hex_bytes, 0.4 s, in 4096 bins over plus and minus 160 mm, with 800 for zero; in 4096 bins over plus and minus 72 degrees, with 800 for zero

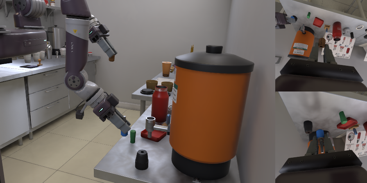R -29 318 689, 70 71 4, -5 -1 100, 23. L -102 103 938, 63 76 -17, 27 -1 96, 21. Base. Camera 430, 1 27 96, 100 -4 0

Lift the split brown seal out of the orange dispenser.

4478F67F37D280C7CFD318027FD7FC800800800D28800800800
